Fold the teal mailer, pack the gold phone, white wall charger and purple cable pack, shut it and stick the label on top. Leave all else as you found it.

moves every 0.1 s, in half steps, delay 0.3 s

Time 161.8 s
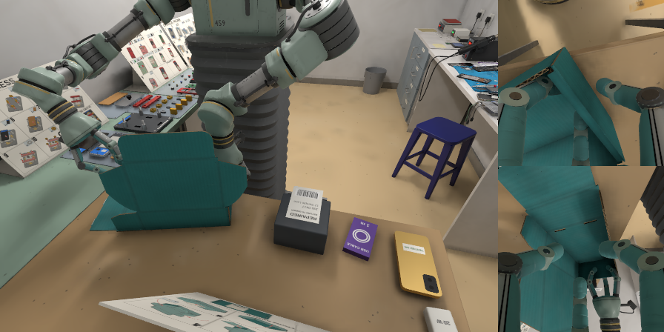C538 R404605391550586487567471568047t500469646i529515647m471515647e370559470 L479628388500600500600500501040t500528647i524486647m476486646e537529391

Lt500495500i495503500m504503500
Ri499500500m501500500 Lt500495500i495503500m504503500
Rm501500500 Lt500495500i495503500m504502500
Lt500495500i495503499m504502500
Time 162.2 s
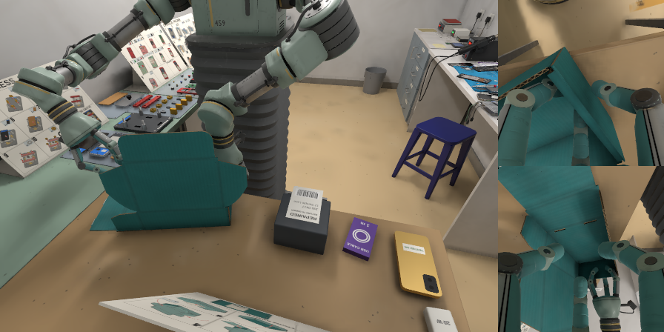C538 R404605391550586487567471568046t500470646i527515647m473515647e370559470 L479628388500600500600500501029t500522647i519489647m480488646e537529391

Lt500497500i494503499m504502500
Lt500500499i494504499m504502500
Lt500501499m504503500
Li494504499m499500500
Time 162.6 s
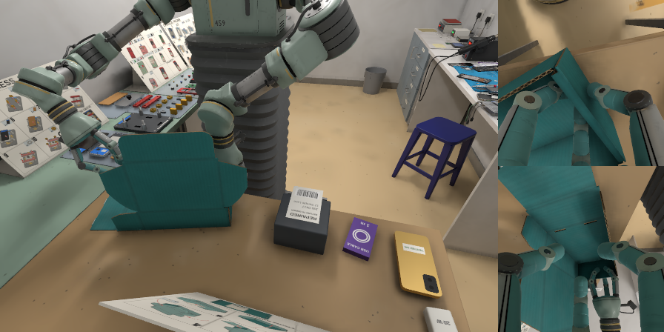C538 R404605391550586487567471568044t500470646i527515646m474515647e370559470 L479628388500600500600500501017t500516647i513492647m485491647e537529391

Lt500498499i498502498m501501499
Lt500487494i486509490m514508491
Lt500476487i474516479m527516480
Lt500470481i469520470m531519472
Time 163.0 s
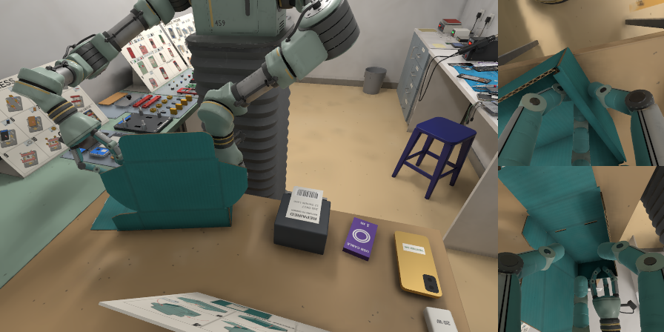C538 R404606391550586487567471568044t500470646i527515646m474515647e370559469 L479628388500600500600500501012t500518647i509494648m488493647e537529391

Li471520471m528518475
Lm527518475
Li472520472m528518473
Li472521472
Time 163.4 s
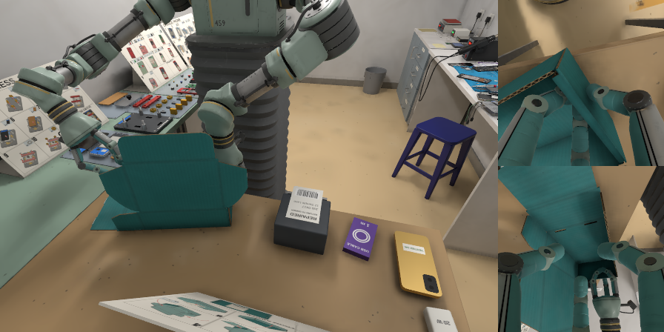C538 R404605391550586487567471568044t500470646i527515646m474515647e370559469 L479628388500600500600500501003t500514646i504495645m494495644e537529391

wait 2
R507504507496500501500 L508498501500502500500
R513514516489500504500 L516498503500506500500
R520526528485500508500 L528498503500510500500
R524534537480500509500 L538496504500514500500
R528538539478500508500 L546496504500518500500
R528538539476500508500 L552496505500522500500t500472481i473522473m528518474
